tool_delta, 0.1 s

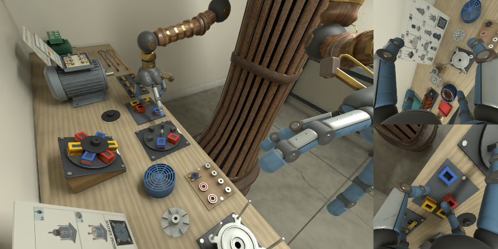R -140 533 763, 0 100 1, -89 0 -47, 47, tips 0 -33 179, 146 0 157, 0 33 178, -146 0 157. L 207 235 134, -57 77 -28, -19 20 96, 195, tips 0 110 179, 110 0 179, 0 -110 179, -110 0 179. Base. Camera 590, 6 67 74, 100 -8 0

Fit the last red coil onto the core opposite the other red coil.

R500500500500500500501t500501500i500500500m500500500r500500500 L500500500 B500500500
